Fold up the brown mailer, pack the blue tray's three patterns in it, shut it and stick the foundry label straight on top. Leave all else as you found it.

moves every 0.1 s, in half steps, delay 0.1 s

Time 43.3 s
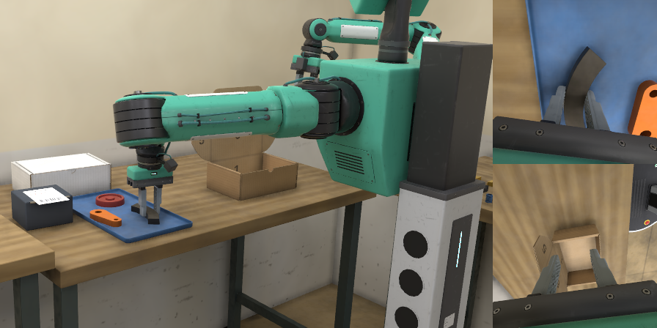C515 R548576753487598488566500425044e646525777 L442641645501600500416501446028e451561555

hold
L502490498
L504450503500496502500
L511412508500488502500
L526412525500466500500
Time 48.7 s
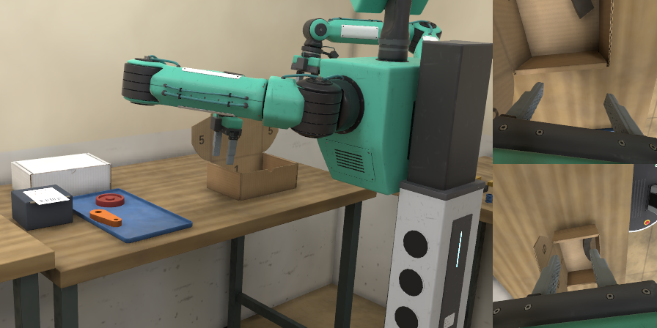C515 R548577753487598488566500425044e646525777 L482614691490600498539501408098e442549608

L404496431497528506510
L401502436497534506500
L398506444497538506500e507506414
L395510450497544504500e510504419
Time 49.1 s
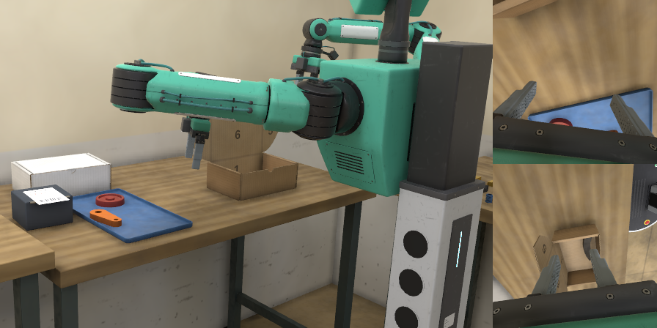C515 R548576753487598488566500425044e646525777 L461614677486599499517501402109e442550586

L394512455498548502500
L393516459500552502500
L393518463500556502500
L392518465500556502500
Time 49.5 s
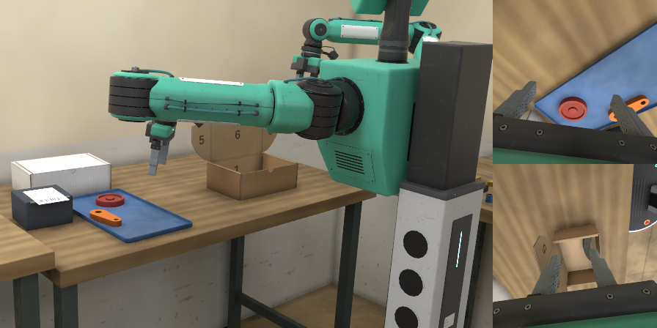C515 R548577753487598488566500425044e646525777 L437618668485599503481501402109e445553572

L400516469500552500500
L439510479500534500500
hold
L502496500
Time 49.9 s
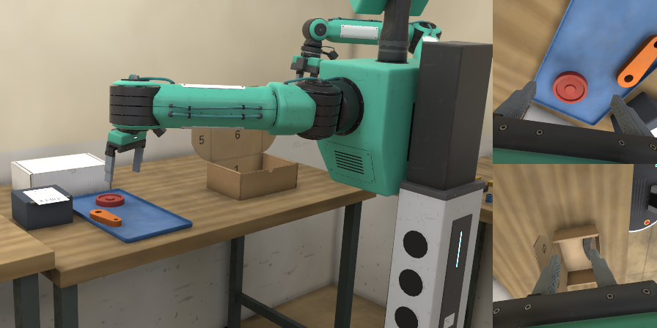C515 R548577753487598488566500425044e646525777 L420621662487599508452501412109e446555567

L504496503500500502500
L499502504
L479528515
L459554523e486510548
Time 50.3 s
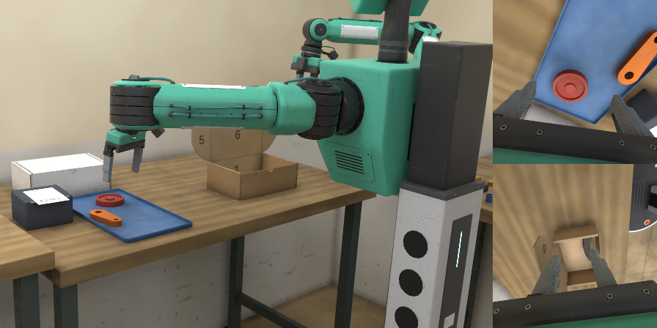C515 R548576753487598488566500425044e646525777 L419622663486599508452500412109e445555569

L457568525e485514550
L468568519e489518541
L486558508
L498542502
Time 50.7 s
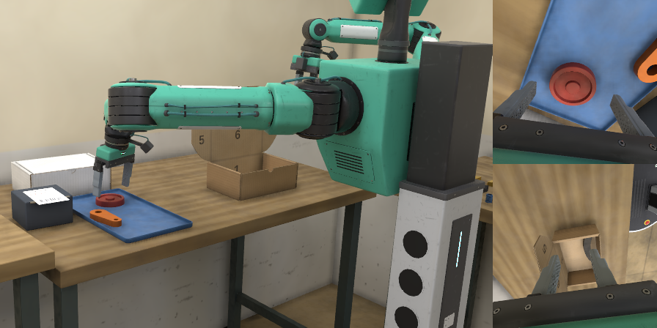C515 R548577753487598488566500425044e646525777 L411637668487599507452500412109e443559577

L502520500
L502506498
hold
L502498498500500500460
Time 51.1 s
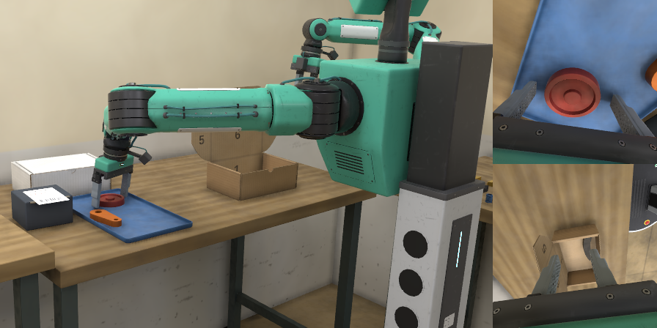C515 R548576753487598488566500425044e646525777 L411641668487599508452500412109e443560577

L502498500500500500460
L502498500500500500460
L502496498500500500460
L502496498500500500490
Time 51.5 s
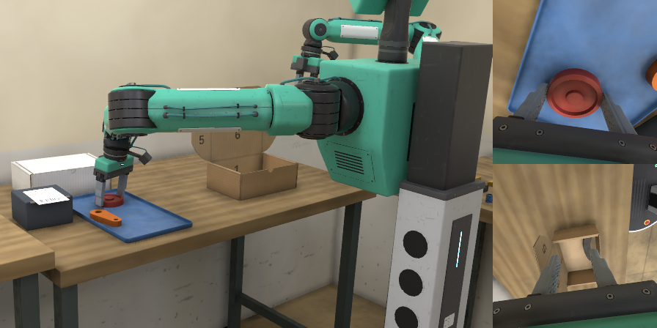C515 R548577753487598488566500425044e646525777 L411641668487599507452500412077e443560578

L502496498500500500490
L502490500500500500490
L506450501
L516412503500502502500
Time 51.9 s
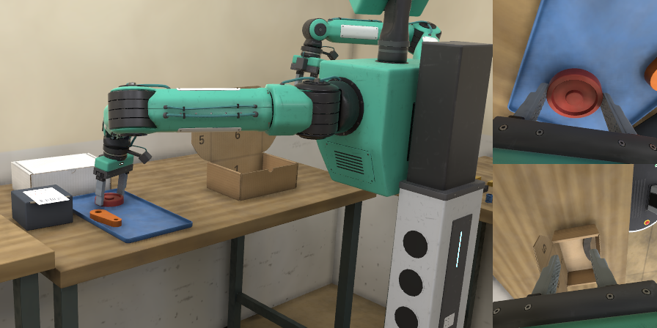C515 R548577753487598488566500425044e646525777 L411637668487599507452500412077e443559577

L547410508500508500500
L583432514500512500500
L602454520500514500500e500484500
L608466523500516500500e498482510
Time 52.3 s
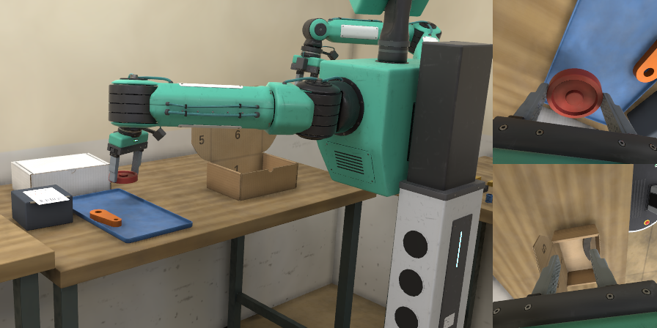C515 R548576753487598488566500425044e646525777 L426622671487599509446500416077e444554574

L612472523500516498500
L611474525498514498500
L610476535500514500500
L606480543500514500500
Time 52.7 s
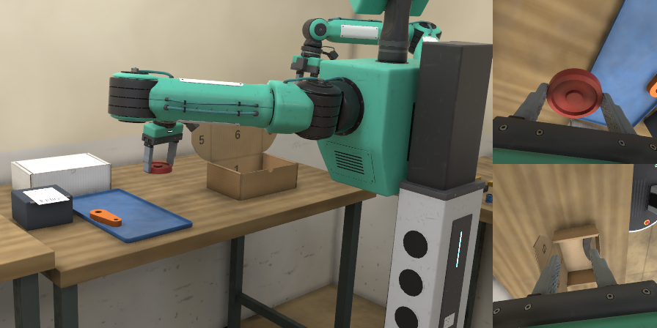C515 R548576753487598488566500425044e646525777 L449616677488599510437500423077e443552579

L603486552500512498500e489486575
L597488561500510498500e492484594
L592494569500508500500e495488603
L586498576500506500500e499492609
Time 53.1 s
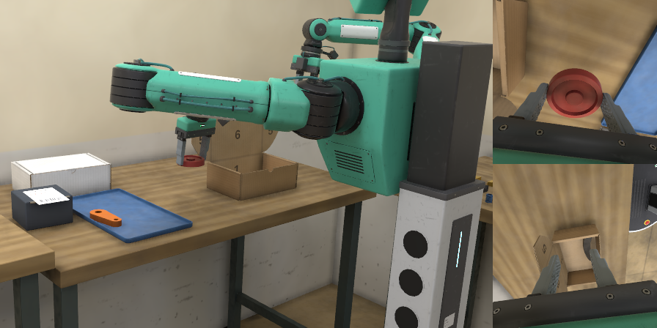C515 R548577753487598488566500425044e646525777 L470614689489599510431500428077e441549598

L584500579500506500500e507494615
L581500581e513498614
L580502581502504500500e521500613
L580502581502506500500e528500610
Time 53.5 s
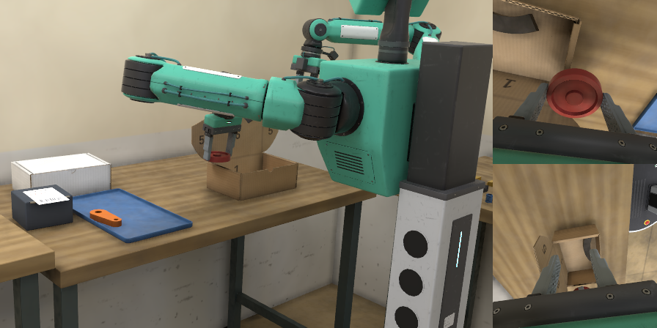C515 R548577753487598488566500425044e646525777 L488615707489599511428500430077e444548623

L580502581
L579502583500504498500
L579502583500506498500
L573502573502506500500
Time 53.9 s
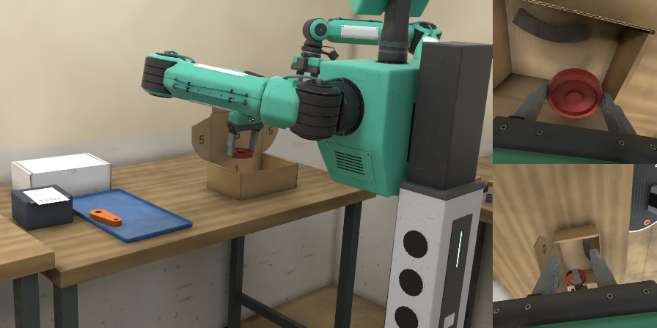C515 R548577753487598488566500425044e646525777 L505616725490599511426500433077e453549646

L545500544
L516498513
hold
hold
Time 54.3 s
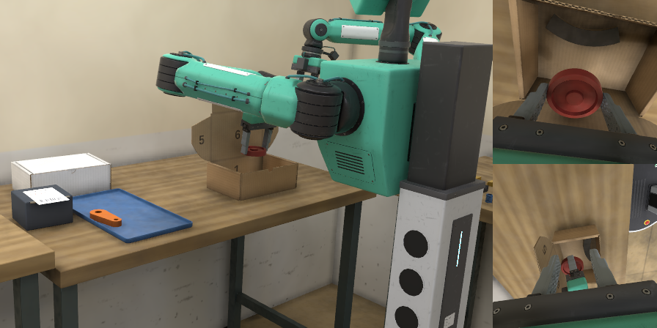C515 R548577753487598488566500425044e646525777 L511616731490599512425500434077e457549653

hold
hold
hold
L499498496
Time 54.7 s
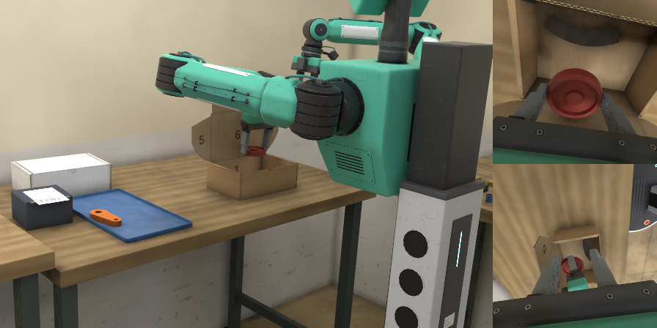C515 R548577753487598488566500425044e646525777 L511616731490599512425500434077e457549653

hold
hold
hold
L500538498
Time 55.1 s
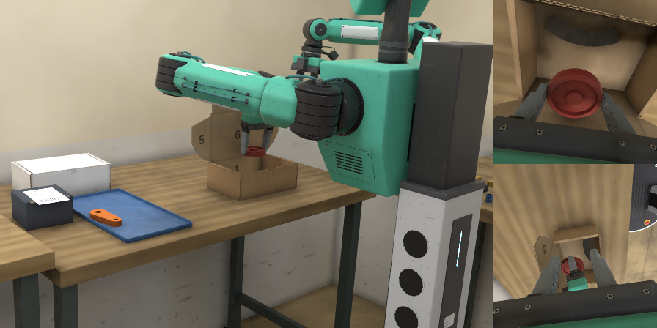C515 R548577753487598488566500425044e646525777 L511616731490599512425500434077e457549653

L498580498
L498598498
L500590498
L501570496e505536507
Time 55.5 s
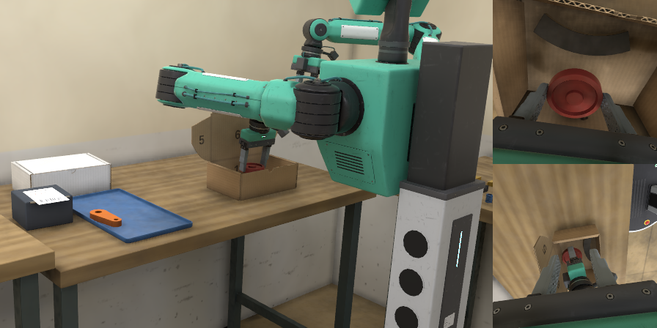C515 R548577753487598488566500425044e646525777 L511635731490599511425500434077e458559655

L501546496
R501498496 L500518498
L500504498500500500511
L500498498
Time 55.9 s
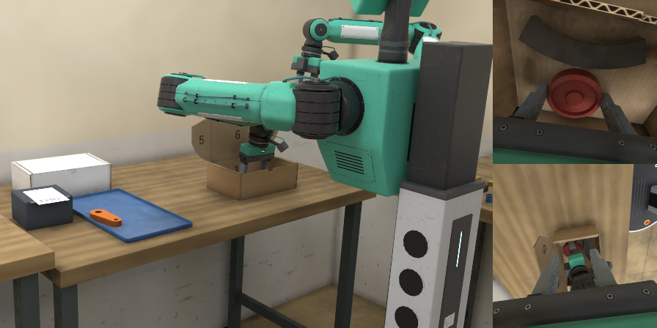C515 R548577753487598488566500425044e646525777 L511641731490599512425500434088e458562655

hold
hold
L503490494
L511448486
L516404476
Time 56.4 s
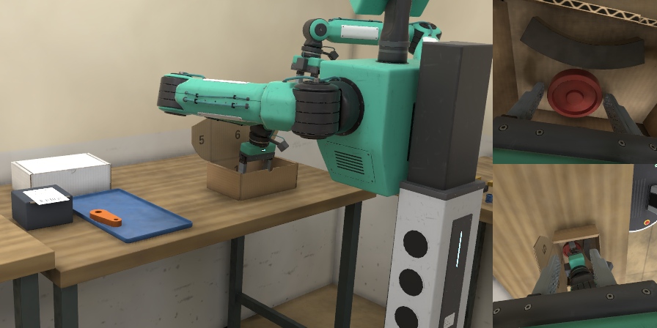C515 R548577753487598488566500425044e646525777 L512637730490599512425500434088e458560655

L512384466
L500394455498500500494
L462430437498498498500
L428470421497498495500
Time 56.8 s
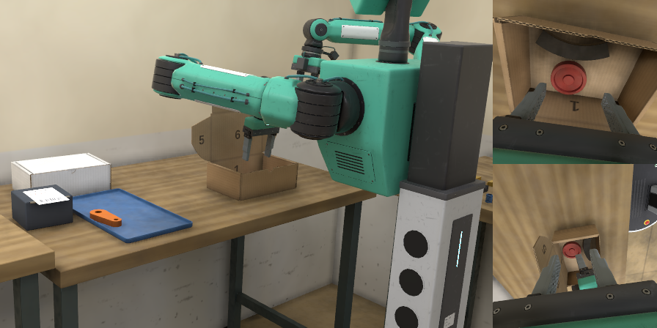C515 R549577753487598488566500425044e646525777 L510616721490599511425500434082e453549646

L410490411497498495500e451496386
L408494411496496497493e457496381
L412494412496496497500e469500385
L413494414496498497500e474504378
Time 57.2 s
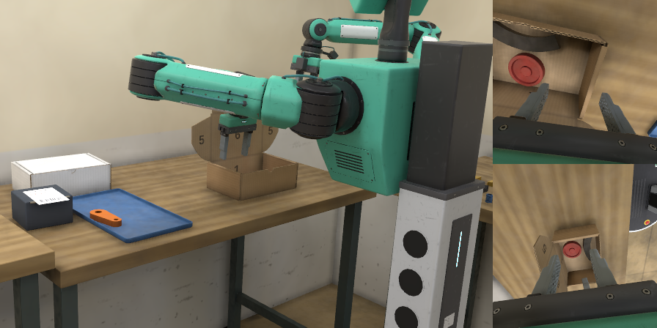C515 R548577753487598488566500425044e646525777 L491615702493599509427501432075e444548620

L411492414496498497500e484502380
L412496412494496497496
L412496412
L414498410496498499500
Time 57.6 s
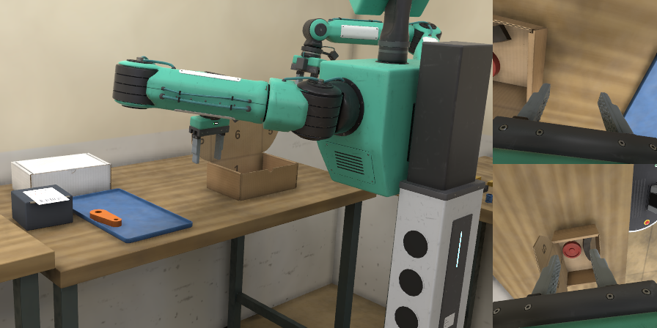C515 R548577753487598488566500425044e646525777 L471614684495600507428501431071e441549593

L416502409498496500500
L419504407498496500500e521510392
L421508405498496500500e526512395
L423510406498496500500e531514404
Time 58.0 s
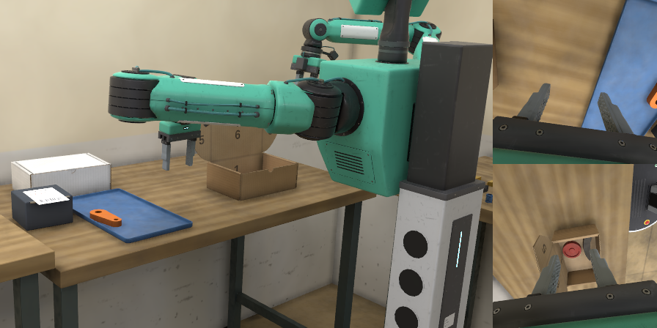C515 R548576753487598488566500425044e646525777 L453615664495600506430501429071e446552568

L425512404498494500500e534518408
L427512404500494502500e539516415
L426514402500496502500
L425512404500496500500
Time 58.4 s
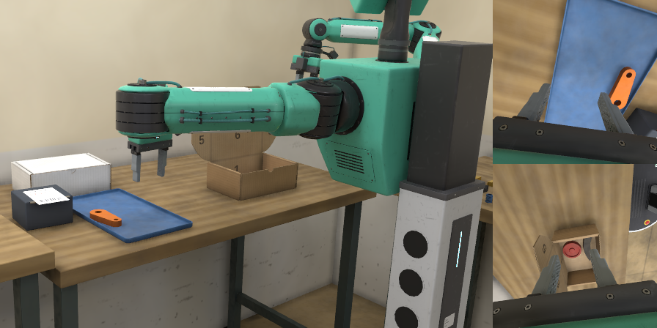C515 R548577753487598488566500425044e646525777 L436618643495600505432501427071e454556549

L427512404500496500500
L432512409498496502500
L459506444498496502500
L487500482
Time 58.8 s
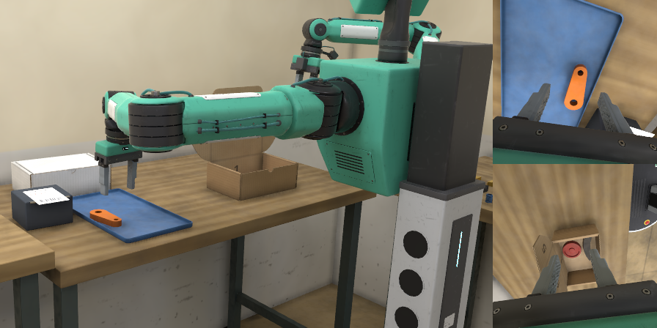C515 R548576752487598489566500425044e646525777 L422621626495600505434501425071e462558538

hold
hold
hold
hold
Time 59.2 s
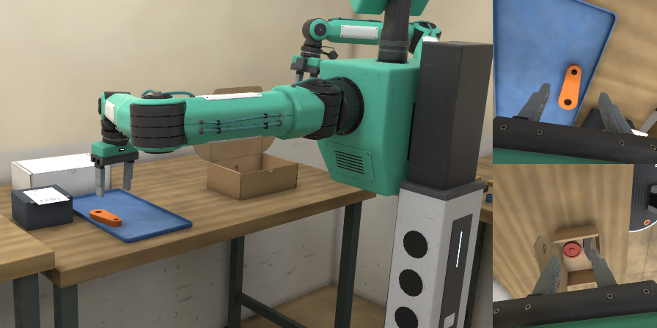C515 R548577753487598488566500425044e646525777 L422621626495600504435500424071e462558538

L504496501
L504496503
L504496503
hold
hold
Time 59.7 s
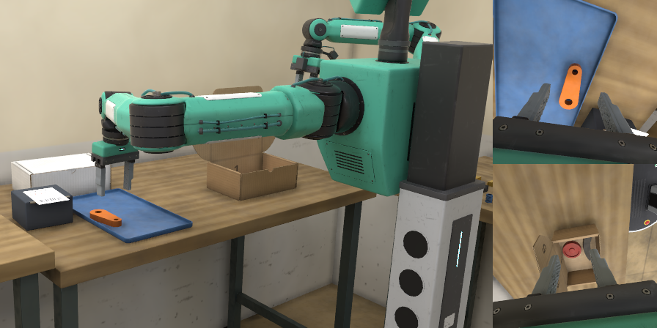C515 R548577753487598488566500425044e646525777 L422621626495600504435500424071e461558538

hold
L488526512500502500485
L473554526500502500479
L473562526500502500500
L481554517
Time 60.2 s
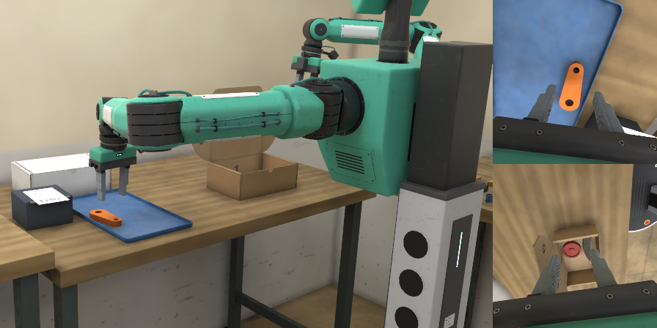C515 R548576753487598488566500425044e646525777 L419628630496600504434500425050e457558543

L493546507
L502540502
L504524501
L506508503
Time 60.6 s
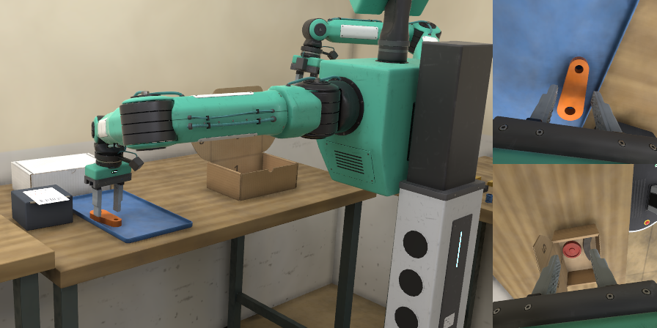C515 R548576753487598488566500425044e646525777 L417638631495600504434500425050e456560546

L507500507
L509500508
Re498500500 L507504505e494494509
L506508503
